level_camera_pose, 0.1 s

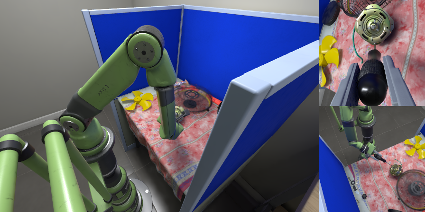R 60 497 474, 12 61 79, 78 44 -46, 31. Camera 645, 0 65 76, 100 0 0
R515624368512561579578544454031

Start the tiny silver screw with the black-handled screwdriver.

R515625368516563576538567436001
